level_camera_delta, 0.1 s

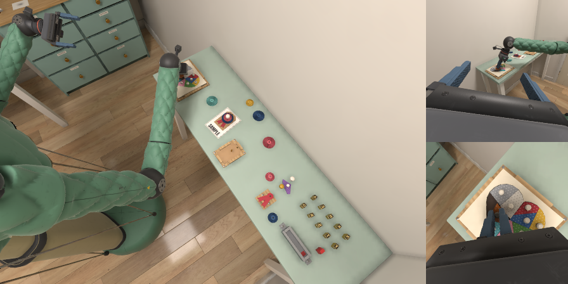R -181 888 758, 3 86 52, 100 0 -4, 11. L -603 669 790, 99 7 -12, -14 37 -92, 110. Base. Camera 936, -1 92 38, 100 1 0

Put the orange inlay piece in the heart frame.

R500503500500500500495 L500500500 B500500500
